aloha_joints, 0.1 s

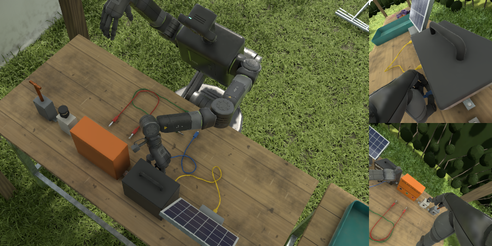R joints 167 22 -84 50 -82 115 -149, 465 -192 453, 0 0 -100, 100 0 0, 96, tips 15 -12 123, 21 106 124, 4 106 125, -13 107 122, -28 104 102. L joints 121 9 -93 50 71 -104 129, 719 139 47, 26 -18 -95, -5 -98 17, 1, tips 17 -35 106, 18 -57 108, 7 -45 63, -10 -43 56, -22 -41 51. Torso joints 108. Base. Camera 1233 536 1527, -45 -24 -86, -56 83 6
[2.104, 0.156, -1.630, 0.870, 1.235, -1.806, 2.256, 0.01, 0.017, -0.035, 0.106, 0.018, -0.057, 0.108, 0.007, -0.045, 0.063, -0.010, -0.043, 0.056, -0.022, -0.041, 0.051, 2.920, 0.390, -1.463, 0.878, -1.432, 2.013, -2.602, 1.00, 0.015, -0.012, 0.123, 0.021, 0.106, 0.124, 0.004, 0.106, 0.125, -0.013, 0.107, 0.122, -0.028, 0.104, 0.102, 0.108, 0.000, 0.000, 0.000]

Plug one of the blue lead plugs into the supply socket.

[2.099, 0.119, -1.632, 0.792, 1.225, -1.785, 2.218, 0.00, 0.020, -0.057, 0.090, 0.024, -0.033, 0.089, 0.007, -0.045, 0.063, -0.010, -0.043, 0.056, -0.021, -0.041, 0.052, 2.918, 0.389, -1.464, 0.874, -1.434, 2.011, -2.604, 1.00, 0.015, -0.012, 0.123, 0.021, 0.106, 0.124, 0.004, 0.106, 0.125, -0.013, 0.107, 0.122, -0.028, 0.104, 0.102, 0.108, 0.000, 0.000, 0.000]
